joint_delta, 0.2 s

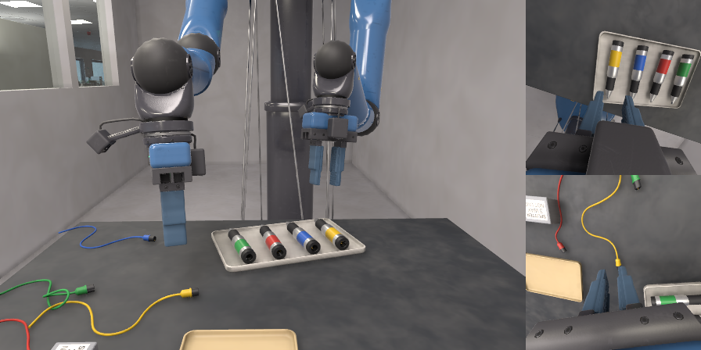R joints -7 49 42 3 -82 -105, 730 -129 954, 16 6 -98, -91 -37 -17, 18. L joints -18 7 114 0 -111 40, 473 86 970, 17 -6 -98, 35 -93 12, 32. Torso joints 748. Camera 1213 42 1158, -97 -10 -24, -10 99 -1

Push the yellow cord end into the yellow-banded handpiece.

R500497513500490501500 L500503504500493500500 T476
